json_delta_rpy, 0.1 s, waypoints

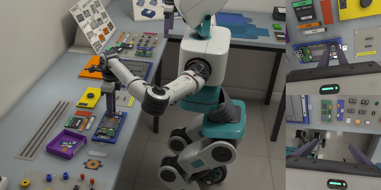R 285 -360 963, 0 0 -100, 0 -100 0, 128. L 387 347 851, 0 0 -100, 6 -100 0, 27. Base. Camera -58 1503 1726, 21 -82 -54, -96 -26 2

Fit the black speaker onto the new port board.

{"right": {"position": {"x": 1.0, "y": 0.2, "z": 0.1}}, "left": {"position": {"x": 0.1, "y": 0.1, "z": -1.2}, "rotation": {"roll": -0.3, "pitch": 0.2, "yaw": 0.0}, "grip": 0.17}, "base": {"forward": 0.1, "left": 0.0, "turn_left": 0.0}}
